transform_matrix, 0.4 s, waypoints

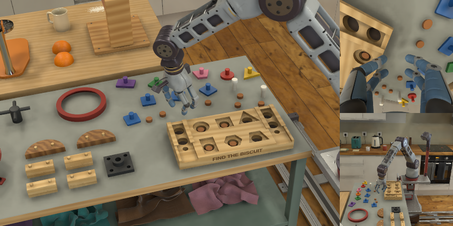R 728 -390 74, -15 -7 -99, 42 -91 0, 39, tips 18 -27 147, 18 28 147, -18 28 147, -18 -27 147. Base. Camera 1068 931 1126, -17 -76 -62, -97 26 -5
matrix: 0.893 0.424 -0.154 0.728 0.418 -0.906 -0.070 -0.390 -0.169 -0.002 -0.986 0.074; gripper: 0.039; thumb: 0.018 -0.027 0.147; index: 0.018 0.028 0.147; middle: -0.018 0.028 0.147; ring: -0.018 -0.027 0.147
base: 0.000 0.000 0.000

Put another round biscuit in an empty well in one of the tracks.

matrix: 0.941 0.297 -0.161 0.764 0.293 -0.955 -0.052 -0.443 -0.169 0.002 -0.986 0.057; thumb: 0.018 -0.028 0.147; index: 0.018 0.027 0.147; ring: -0.018 -0.028 0.146
